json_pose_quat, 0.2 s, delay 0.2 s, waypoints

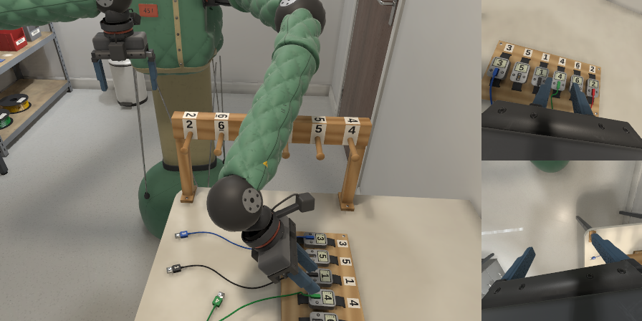R 641 -19 1038, 0 0 -100, 0 100 0, 110. L 1078 359 864, 12 63 -76, 99 -12 5, 37. Camera 1476 223 1419, -80 3 -60, 4 100 -1
{"right": {"position": [0.641, -0.019, 1.038], "rotation": [0.001, 0.000, -1.000, 0.001], "gripper": 0.110}, "left": {"position": [1.078, 0.359, 0.864], "rotation": [0.209, -0.697, -0.629, -0.273], "gripper": 0.037}}

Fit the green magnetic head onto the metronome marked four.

{"right": {"position": [0.641, -0.019, 1.037]}, "left": {"position": [1.073, 0.319, 0.920], "rotation": [0.209, -0.696, -0.630, -0.273], "gripper": 0.050}}
